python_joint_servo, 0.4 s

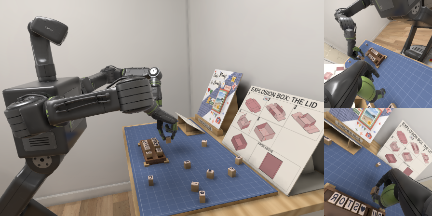R joints 100 13 -102 108 -121 80 -83, 460 40 87, 1 0 -100, 100 6 1, 9, tips 15 29 124, 15 63 125, 6 44 67, -10 41 60, -21 40 54. L joints 108 70 -107 95 133 -81 -79, 408 308 126, 0 -1 -100, 18 98 -1, 22, tips 15 -21 124, 15 -73 126, 7 -44 74, -10 -41 66, -21 -39 59. Torso joints 373. Base. Camera 386 -859 456, 6 96 -26, 99 -8 -7
right.servo_j([1.749, 0.226, -1.782, 1.880, -2.120, 1.393, -1.447])
right.gripper.move(0.009)
right.move_thumb(0.015, 0.029, 0.124)
right.move_index(0.015, 0.063, 0.125)
right.move_middle(0.006, 0.044, 0.067)
right.move_ring(-0.010, 0.041, 0.060)
right.move_little(-0.021, 0.040, 0.054)
left.servo_j([1.884, 1.215, -1.873, 1.656, 2.313, -1.409, -1.384])
left.gripper.move(0.022)
left.move_thumb(0.015, -0.021, 0.124)
left.move_index(0.015, -0.073, 0.126)
left.move_middle(0.007, -0.044, 0.074)
left.move_ring(-0.010, -0.041, 0.066)
left.move_little(-0.021, -0.039, 0.059)
torso.move(0.373)
base.move(0.000, 0.000, 0.000)

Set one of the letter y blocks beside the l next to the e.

right.servo_j([1.738, -0.005, -1.729, 1.970, -2.103, 1.548, -1.244])
right.gripper.move(0.000)
right.move_thumb(0.015, 0.038, 0.122)
right.move_index(0.016, 0.056, 0.123)
right.move_middle(0.007, 0.044, 0.069)
right.move_ring(-0.011, 0.041, 0.061)
right.move_little(-0.021, 0.040, 0.056)
left.servo_j([1.884, 1.213, -1.873, 1.657, 2.312, -1.407, -1.382])
left.move_thumb(0.015, -0.021, 0.125)
left.move_index(0.015, -0.073, 0.125)
left.move_ring(-0.010, -0.041, 0.065)
left.move_little(-0.021, -0.040, 0.059)
